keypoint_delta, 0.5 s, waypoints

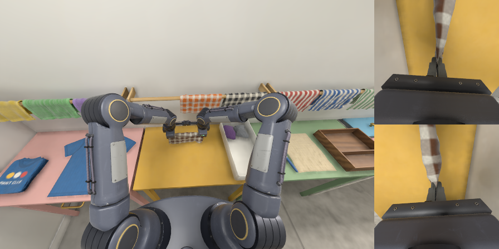R 87 671 503, -2 98 22, -5 -22 97, 3. L -100 671 492, -1 98 22, 5 22 -97, 2. Base. Head -3 49. Camera 803, 0 75 66, 100 0 0

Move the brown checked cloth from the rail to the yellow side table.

R502505503500502496500500505 L501506503501500497501498506 B500500500 E499500
